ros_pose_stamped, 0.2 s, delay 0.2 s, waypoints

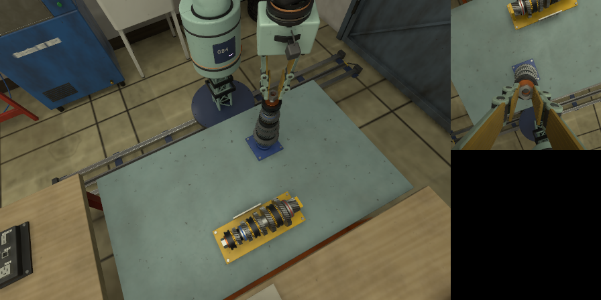R 654 -76 1093, 0 1 -100, -48 -88 0, 29. Camera 1006 -376 1618, -42 14 -90, 45 89 -7
pose: {position: {x: 0.6542, y: -0.0763, z: 1.0930}, orientation: {x: -0.968, y: 0.250, z: 0.002, w: 0.002}}
gripper: {position: 0.0289}

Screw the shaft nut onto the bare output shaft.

pose: {position: {x: 0.6546, y: -0.0752, z: 1.0878}, orientation: {x: -0.968, y: 0.250, z: 0.001, w: 0.002}}
gripper: {position: 0.0176}
